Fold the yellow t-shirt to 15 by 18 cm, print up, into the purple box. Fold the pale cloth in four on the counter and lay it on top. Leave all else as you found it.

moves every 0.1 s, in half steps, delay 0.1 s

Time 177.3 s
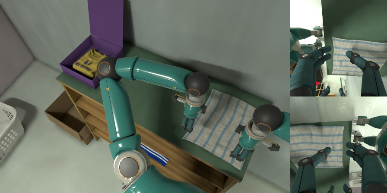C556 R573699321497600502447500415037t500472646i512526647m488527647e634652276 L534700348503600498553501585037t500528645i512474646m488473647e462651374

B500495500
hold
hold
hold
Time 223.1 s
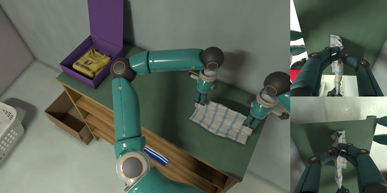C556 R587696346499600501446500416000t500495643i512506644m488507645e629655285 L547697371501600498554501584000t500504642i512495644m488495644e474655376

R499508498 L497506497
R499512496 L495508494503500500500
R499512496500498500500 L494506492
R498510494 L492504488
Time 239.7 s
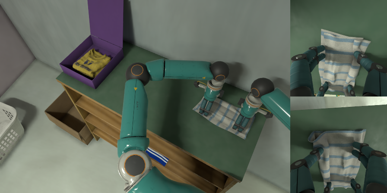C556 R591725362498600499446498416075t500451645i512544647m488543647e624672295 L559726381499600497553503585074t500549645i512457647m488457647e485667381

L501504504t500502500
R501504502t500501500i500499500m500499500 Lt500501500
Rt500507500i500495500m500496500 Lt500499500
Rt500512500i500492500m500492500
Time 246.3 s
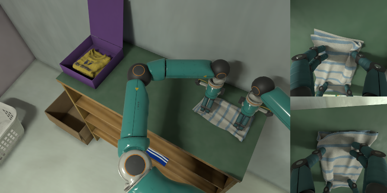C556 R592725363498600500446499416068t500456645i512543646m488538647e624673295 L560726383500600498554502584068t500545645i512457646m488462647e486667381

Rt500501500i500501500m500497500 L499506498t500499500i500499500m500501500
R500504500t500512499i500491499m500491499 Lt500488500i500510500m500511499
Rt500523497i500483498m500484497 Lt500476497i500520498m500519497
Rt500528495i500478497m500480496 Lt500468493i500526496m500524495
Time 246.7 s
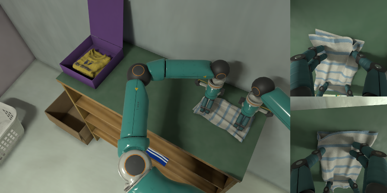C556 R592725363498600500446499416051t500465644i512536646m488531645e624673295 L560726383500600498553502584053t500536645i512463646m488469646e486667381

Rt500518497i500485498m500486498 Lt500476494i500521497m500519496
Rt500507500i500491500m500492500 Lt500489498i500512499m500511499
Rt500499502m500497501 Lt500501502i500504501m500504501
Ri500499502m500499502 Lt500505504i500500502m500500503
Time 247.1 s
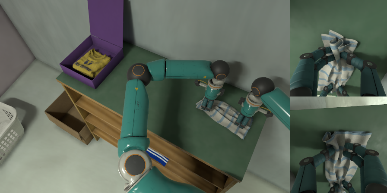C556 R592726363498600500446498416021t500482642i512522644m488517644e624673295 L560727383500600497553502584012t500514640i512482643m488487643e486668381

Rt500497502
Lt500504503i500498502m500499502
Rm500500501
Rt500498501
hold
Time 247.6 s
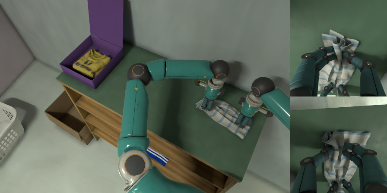C556 R592725363498600500446498416023t500479644i512521646m488517646e624673295 L560726383500600498553502584018t500519644i512482645m488486646e486667381

hold
Rt500498501 Lt500503501m500499501
Ri500501500 Li500498501
hold
R501500502i500501501m500502501 L498500501m500498500
R501496502m500503501 L498494501t500503501i500497501m500495500
R498490501m500504501 L500490500t500503501m500493501
R498486501t500499501m500505500 L500486500t500503501i500497501m500493501
R500484500 L500482500
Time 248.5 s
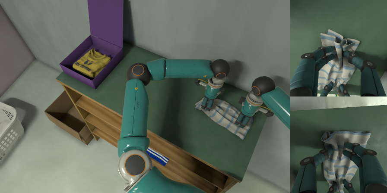C556 R592724363498600499446498416026t500478645i512522647m488519647e624672295 L560725383500600497553502584024t500522645i512479646m488482646e486667381

R500482500t500497501i500502500m500504500 L498482501500500497500t500503500i500497500m500496500
R500480497t500498500 L497480500
R499478496502498499500t500497500i500503500m500503500 L494476500502500499500t500503500i500497500m500497500
R498476494t500497500i500503500m500503500 L493474498t500503500i500497500m500497500
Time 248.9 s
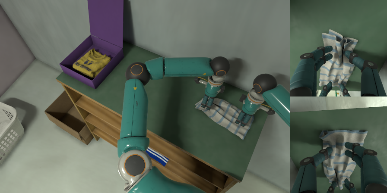C556 R592721363498600500446498416031t500475646i512524647m488524647e623671295 L560722383501600497553501585031t500525645i512477646m488477647e485666380

R498476491502500499500 L493476498t500503500i500497500m500497500
R497478490t500497500i500503500m500503500 L492480496502500499500t500503500i500496500m500496500
R495480488 L492482496t500503500
R494482487t500496500i500504500m500504500 L489482496t500504500i500496500m500496500
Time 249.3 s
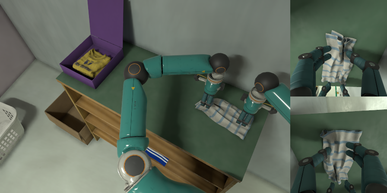C556 R591716361498600501447500415037t500472646i512527647m488527647e624668294 L558717383502600499553500585038t500528645i512473647m488473647e483664380

R493484485t500498500i500502500m500502500 L488484495
R491488484t500495500i500505500m500505500 L488486492t500504500i500495500m500495500
R489488481t500498500i500503500m500502500e507484489 L488488492i500497500m500497500
R488488479t500494500i500506500m500506500 L488490492t500505500i500495500m500495500
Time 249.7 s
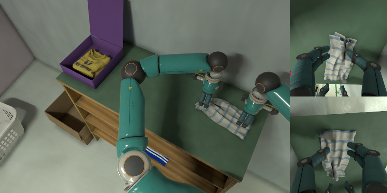C556 R589712358499600501447500415046t500468646i512531647m488531647e626665292 L555713381502600499553500584047t500533645i512468647m488468647e480662379

R486490478 L487490490
R490496485 L489494493
L496498498
hold
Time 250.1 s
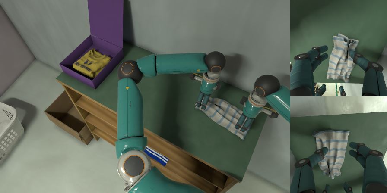C556 R587710354499600501447500415055t500463646i512535647m488535647e627664290 L553711380502600499553500585055t500537645i512465647m488465647e478661379

hold
R500502500503500497500 L500502503504500499500
R500502497507500496500 L501504504507500496500
R500504497510500494500 L502506506510500494500
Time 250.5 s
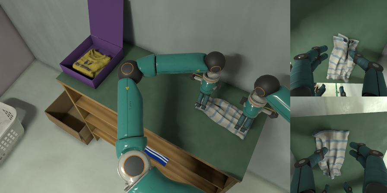C556 R587710354500600502447502415055t500463646i512536647m488536647e627664290 L553711380503600501553498584055t500537645i512464647m488464647e478661379

R502508499514500491500t500501500i500499500m500499500 L502508506512500492500t500499500i500501500m500501500
R500512500515500490500 L502510506514500491500
R502514499515500490500 L502514509515500490500
R500518497517500489500 L502518509518500490500
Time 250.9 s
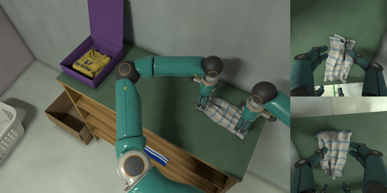C556 R587712354506599512447514416054t500464646i512535647m488535647e630664287 L554713382509599510553487584054t500536645i512465647m488465647e475662379

R500520497518500490500t500502500i500499500m500499500 L504520507518500490500
R502520499518500490500t500501500 L504520507517500489500t500499500i500501500m500501500
R501520502515500490500 L504520507515500490500e486502499
R500522503510500494500 L502522506510500494500e492500499
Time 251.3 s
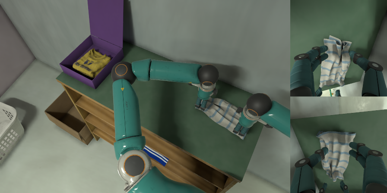C556 R588716354513596524449527419053t500465646i512535647m488535647e632664286 L555717384515596521552474581054t500536645i512465647m488465647e472663379

R501522502507500496500 L501522504507500496500
R504520502 L503520503505500496500
R503516503503500497500 L503516503
L500508503502500499500
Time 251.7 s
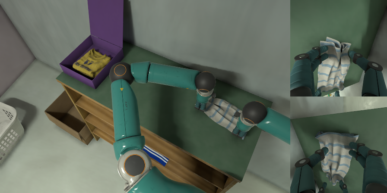C556 R588720354516594529450533420053t500465646i512534647m488534647e633666285 L555721385519594527551467580053t500535645i512466647m488466647e471664379

hold
R500500500
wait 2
R500502500 L500502500
hold
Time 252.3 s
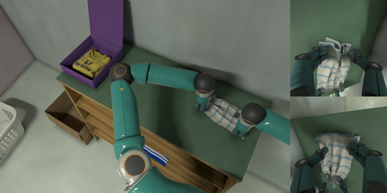C556 R588721355517594530450534421053t500465646i512534647m488534647e633667285 L555722385520594528550466579053t500535645i512466647m488466647e470664379

R500504500 L502504499
hold
L500502500
R500502500 L498502501
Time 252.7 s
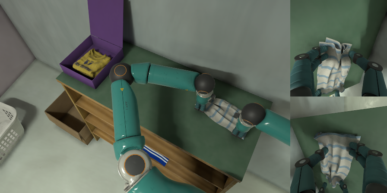C556 R588722355517594530450534421053t500465646i512534647m488534647e633667285 L555723385520594528550466579053t500535645i512466647m488466647e471664379

hold
hold
hold
R499502498 L500500497
R497502497 L498502494
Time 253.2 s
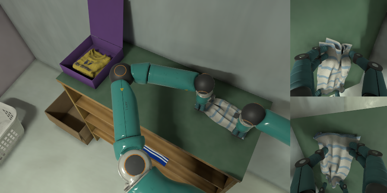C556 R588722355517594530450534421052t500465646i512534647m488534647e633667285 L555723385520594528550466579053t500535645i512466647m488466647e470665379

R496502495 L495502491
R495502491 L492504491
R494502490i500501500 L490504488
R494502490 L490502485
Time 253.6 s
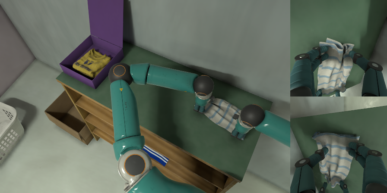C556 R587722353517594530450534421051t500465646i512533647m488533647e633667285 L554724383520594528550466579051t500535645i512467646m488467647e469665379

R494502490m500501500 L489502483
R494502490i500502500 L489502483i500498500
R492502488m500502500 L487502482m500498500
R491502486i500503500 L487502482
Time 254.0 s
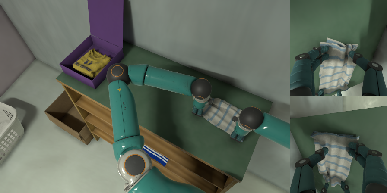C556 R586722351517594530450534421051t500465646i512532646m488533646e633667285 L551724379520594528550466579051t500535645i512467646m488467646e468664379

R491502486 L486502480i500497501
R491502486 L488502479m500497500
R491502486i500503500m500503500 L488502479
R491502486 L486502478i500496501
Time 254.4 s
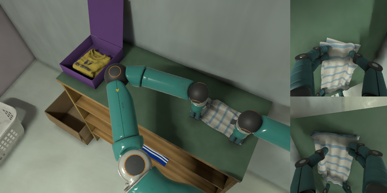C556 R584722348517594530450534421051t500465646i512533646m488533646e634666284 L548724375520594528550466579051t500535645i512468646m488467646e466664378

R491502486 L485502479
R490502485i500503501 L486502480
R491502486 L486502480i500495501m500498501
R492502488i500503501 L487502482
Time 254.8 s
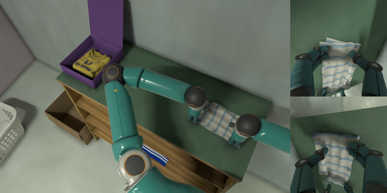C556 R582722345517594530450534421052t500465646i512533646m488534646e634666284 L545723371520594528550466579052t500535645i512467647m488466646e464664378

R492502488 L487502482
R492502488i500504501m500502501 L489502483
R494502490 L490502485
R495502491 L491502486i500495500
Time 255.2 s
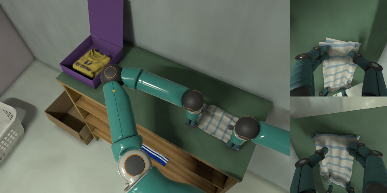C556 R581722342517594530450534421052t500465646i512534646m488534646e634666284 L543723367520594528550466579052t500535645i512467647m488466647e463663378

R495502494 L492502488
R495502494i500504501 L494502490m500498500
R496502495 L496502493
Li500496501
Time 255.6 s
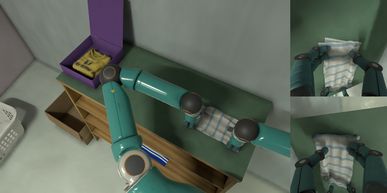C556 R580722341517594530450534421052t500465646i512534647m488534647e634666284 L542723365520594528550466579053t500535645i512465646m488466647e462663377

hold
L500502500
Li500497501
R498502501497500503500 L500504500497500503500
R500504503490500506500 L500506500490500506500m500499500
R501506504485500510500 L501506502484500509500
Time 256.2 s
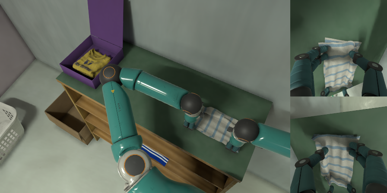C556 R580722341516595528449532420053t500465646i512535647m488535647e634666284 L541723365518595526551468580053t500535645i512466647m488465647e462663377

R501506504482500513500 L503506503481500511500
R503504503482500513500t500499500i500504501m500503500 L503504503482500513500t500501500i500495500m500498500
R504504505485500510500i500504500m500502500 L504504505485500510500i500495500m500499500
R504502507486500509500t500496500i500507500m500503500 L505504506486500509500t500504500i500493500m500497500
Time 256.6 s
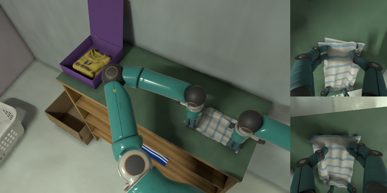C556 R580723341508598517447519417054t500465646i512536647m488536647e634668285 L541724365511598515553481583054t500535645i512464647m488465647e464664378

R504502507488500508500 L505502506486500509500i500496500m500498500
R504502507490500506500t500495500m500503500 L504502507490500506500t500505500i500494500m500496500
R505502506i500501500 L505502506i500498500
R504500505t500495500i500502500m500505500 L504502505t500505500i500498500m500495500
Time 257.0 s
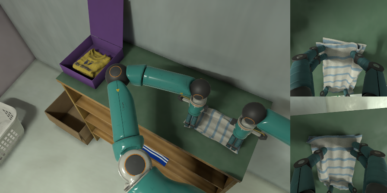C556 R581724342502600507447507416063t500460646i512542647m488539647e633670286 L542725366505600505553493584063t500540645i512458647m488461647e467665379

R504502505500500500500 L504502505500500500500
R502502506t500495500i500503500m500505500 L502502506t500505500i500497500m500495500
R502504506 L502502506498500501500m500496500
R504502505498500501500t500495500i500505500m500505500 L502502506t500505500i500495500m500495500
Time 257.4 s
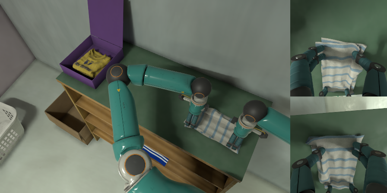C556 R581724343502600507447507416070t500456646i512543647m488543647e633670286 L543725367505600505553493584070t500544645i512456647m488457647e468665379

R504502505i500505499 L504502505i500495500m500496500
R504502505t500495499i500507499m500506499 L504502505t500505500i500493499m500495500
R502502506i500506499 L502502506i500494499m500496500
R502502506t500495500i500508500m500506500 L502500506t500505500i500492499m500494500
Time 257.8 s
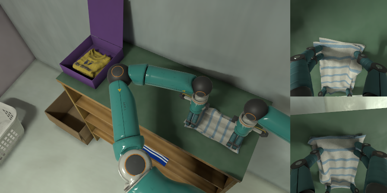C556 R582724344501600506447506416080t500451646i512549647m488548647e633671287 L544725368504600504553494584080t500549646i512451647m488452647e468665379

R504500505t500495500m500506500 L504500505i500493500m500494500
R504502505t500493500i500508499m500507500 L504502505498500501500t500505500m500493500
R505502506t500493500m500507500 L504502505i500499501m500493500
R504502507498500501500t500491500i500505500m500506500 L504502505t500507500i500499501m500491500
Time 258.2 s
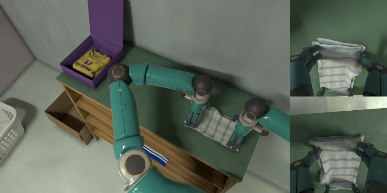C556 R583724345501600506447506416093t500446646i512557646m488555647e633671287 L544725369504600503553495584092t500554646i512443646m488446647e469666380

R502500506t500494500i500502501m500505500 L502500506t500507499i500499500m500493499
R503500503t500496500i500502501m500506500 L502500506t500510499i500497500m500492499
R504500505t500499500 L504502505t500506500i500497500m500497500
R504502505t500497500i500502500 L504502505t500504500i500495500m500498500
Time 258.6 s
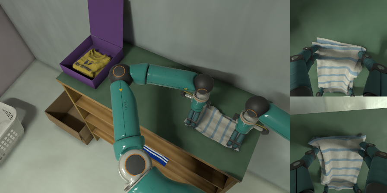C556 R583724346501600505447505416106t500438646i512561647m488562647e632671287 L545725370504600503554495584106t500562645i512441647m488437646e470666380

R502502506t500498500i500502500m500501500 L502502506499500498500i500496500
R502502506t500496500i500504500m500503500 L502502506t500503500i500494500m500498500
R502502506i500504500 L504502505500500500500i500495500
R504502505t500495500i500506500m500505500 L504502505t500504500i500493499m500496500
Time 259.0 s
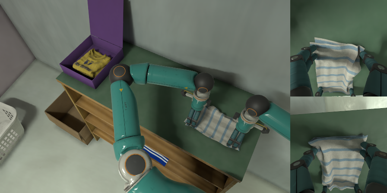C556 R584725348501600505447505416111t500435646i512564647m488564647e632672288 L546726371504600503553496584112t500565645i512436647m488436646e470666380

R504502505t500497500i500505500 L502500506
R503502503500500500500m500503500 L501500504500500500500i500496500
L501502502m500499500
Li500501500
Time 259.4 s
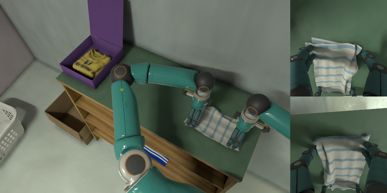C556 R585725348500600505447504416122t500431646i512570646m488570646e632672288 L546726372503600502554496584121t500569645i512429646m488432646e471666380

Ri500499500 Li500503500
Rm500499500
Li500503501
Ri500498500m500499500
R501498502500500500500t500502501i500498501m500498501 L500498500t500499500i500503501m500501500
R501494502t500507502i500494502m500494502 L501494502500500500500i500504501
R498490501498500501500t500502501i500497501m500497501 L501488502t500497501m500503501
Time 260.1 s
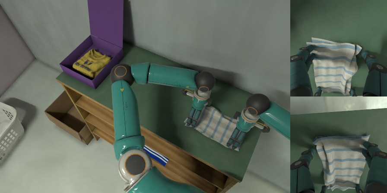C556 R585724348500600504447504416119t500432646i512569647m488569647e632672288 L546725372503600502554496584119t500569645i512432647m488432646e471666380

R498486501t500508502i500493502m500493502 L500484500497500500500t500493502i500505501m500506501
R500482500498500501500t500499500i500499500m500499500 L500484500t500498501i500501500m500503501
R500482500t500511501i500492501m500492501 L500482500497500500500t500493501i500506501m500506501
R500482500497500503500t500496499i500503499m500503499 L500482500t500501500i500501500m500501500
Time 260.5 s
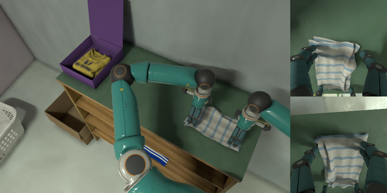C556 R585722349499600503447503416109t500437648i512563648m488563648e631671288 L546723372503600501554497584111t500564647i512436647m488436647e471666380

R500482500t500508501i500495501m500495501 L498482501497500503500t500493501i500506501m500507501
R496482498498506501500t500496497i500502498m500502498 L503482503497506503500t500502499i500499499m500499499
R493484495498516501500t500504499i500497500m500497500 L505482503497516500500t500491501i500507501m500506501
R491484492501522502500t500513500i500490501m500490501 L510482505499522498500t500501498i500500499m500500499
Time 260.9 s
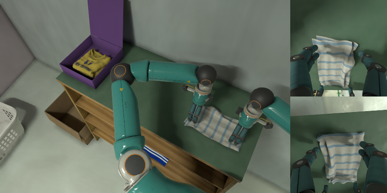C556 R584718348498600502445501416102t500441648i512560648m488560648e631669288 L546719373502600499555500584103t500560647i512440648m488441648e471665380

R485482489501526502500t500499499i500501499m500501499 L515482508499526498500t500495500i500503500m500504500
R479482484501528502500t500505500i500496500m500497500 L519484510499528498500t500487500i500510500m500510500
R477484482501530502500t500495498i500503498m500503498 L522486513499528498500t500500499i500499500m500499500
R477488482501530502500t500500499i500499499m500499499e497484497 L523488512499530498500t500493500i500506500m500505500
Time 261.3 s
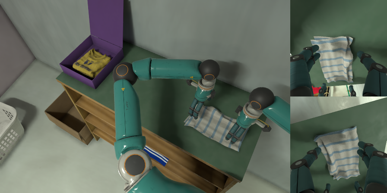C556 R580714345497600503429500430095t500446647i512557648m488557648e631666288 L550715375503600497571500570087t500551647i512446648m488447648e475664380

R477490485501532502500i500498499m500498499e496484498 L522490508499532498500t500504499i500500499m500499499
R477494488504534502500t500504500i500496500m500496500e496484498 L522494505499534498500t500500499m500502499
R474494491504536502500i500496500m500496500 L524494503497536497500m500499499
R474496494504536502500i500495500m500496500 L527496501496536498500t500490500i500508500m500508500
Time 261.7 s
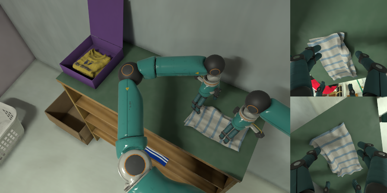C556 R575712343497600506414501449091t500446646i512555647m488555647e630663287 L555713376503600495586500551089t500553646i512447647m488448647e480665380

R471496496504536502500i500496500m500496500 L527498498497536500500t500498500i500503500m500503500
R473498499504538502500t500506500i500496500m500496500 L527498495497538500500t500497500i500504500m500505500
R474498501504538502500t500502500i500495500m500496500 L526496494497538497500i500504500m500504500
R476498502503536500500t500508500m500495500 L523498493497536497500t500499500e527498498
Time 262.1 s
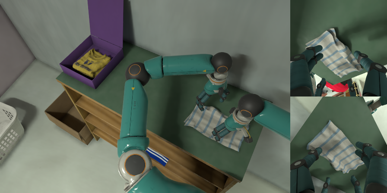C556 R570711342498600509403501475082t500451646i512550647m488550647e627661289 L561712376502600491597500525080t500549646i512452647m488452647e487666381

R478500505503536500500t500501500i500495500m500495500 L521500490497536500500t500498500i500504500m500505500
R481502508503536500500t500507500i500495500m500495500e484488509 L519502489497536500500t500497500i500504500m500505500
R482502507503534500500i500495500m500495500e481484508 L519502489497534500500t500497500i500505500m500505500
R482502507503534500500t500507500i500495500m500495500 L518504487498532501500t500492500i500505500m500505500
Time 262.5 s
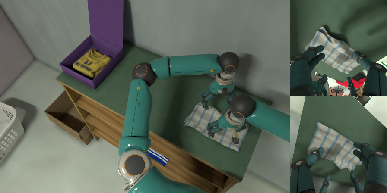C556 R566711343501599511400501498074t500454646i512545647m488545647e624659291 L565712374500599489600500502073t500547646i512456647m488457647e492666380

R482502510503534500500t500502500i500495500m500495500 L518504487500532500500t500497500i500505500m500504500
R485504510503532500500t500504500i500495500m500495500 L517504489499534498500t500496500i500505500m500505500
R486506509503530500500t500504500i500495500m500495500 L514504488497532500500t500495500i500505500
R491506508503528500500t500505500i500495500m500495500 L512506490498528501500i500504500m500504500
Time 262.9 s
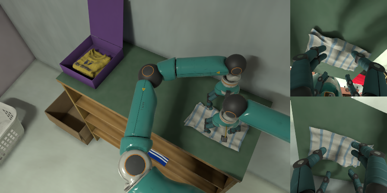C556 R562712345504599512403501526061t500461646i512538647m488539647e619657293 L569713371497599487597500474062t500541646i512462647m488463647e498668380

R492504506503522500500t500505499i500496499m500496499 L509506489500522503500t500495500m500502500
R494506505503518503500t500513497i500490498m500490498 L506506492501518502500t500495499i500504499m500505499
R495506507503516503500t500504500i500497500m500497500 L505506493501516502500t500487497i500511498m500511498
R497508505501514502500t500506499i500494500m500494500 L505508493503514503500t500498500i500502500m500502500
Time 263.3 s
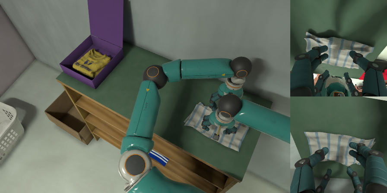C556 R560713346505599513408499540048t500468645i512533646m488534646e618657294 L570714369494599488592501460053t500536646i512466647m488466647e501669379

R497508505501512502500t500495501i500503501m500502501 L505508493503512503500m500498501
R498506504500510503500i500502501 L505506493501512502500m500496501
R498506504500510503500 L502506493500512503500
R498506504501508502500i500501500m500501500 L500506494500510503500
